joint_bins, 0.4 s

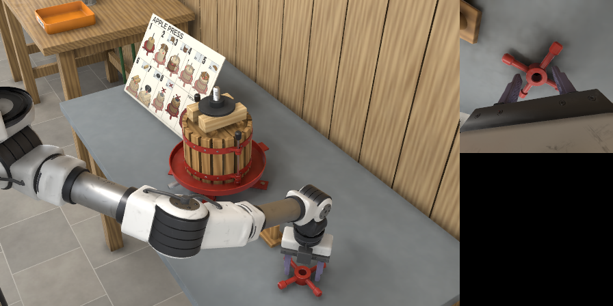R joints 62 86 -113 73 -87 68 -32, 769 -267 25, -1 0 -100, 69 -72 -1, 62. Torso joints 685. Base. Camera 161 -899 1048, 42 67 -61, 85 -53 0

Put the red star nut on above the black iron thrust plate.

127 126 127 126 127 127 127 52 128 128 128 128
